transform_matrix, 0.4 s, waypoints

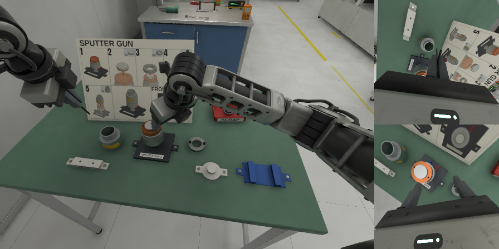R 474 -35 140, 37 19 -91, 47 -88 1, 80. L 510 191 220, 37 -4 -93, 92 -12 37, 3. Base. Head -12 47. Camera 118 -16 499, 67 -14 -73, -21 -98 0
right matrix: 0.800 0.474 0.367 0.474 0.434 -0.880 0.190 -0.035 0.414 0.008 -0.910 0.140; gripper: 0.080
left matrix: 0.126 0.921 0.369 0.510 0.992 -0.121 -0.036 0.191 0.012 0.371 -0.929 0.220; gripper: 0.003
base: 0.000 0.000 0.000
head: -0.208 0.820

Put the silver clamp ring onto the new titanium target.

right matrix: 0.799 0.476 0.368 0.444 0.433 -0.880 0.197 -0.137 0.418 0.002 -0.908 0.062
left matrix: 0.125 0.921 0.369 0.510 0.992 -0.121 -0.035 0.191 0.013 0.371 -0.929 0.220; gripper: 0.000
